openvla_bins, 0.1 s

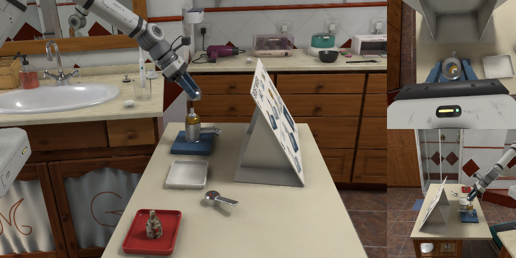R 3 -123 1162, 63 75 22, -15 40 -91, 51. Camera 533, -4 -92 -39

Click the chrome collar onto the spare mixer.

127 135 130 128 128 128 96
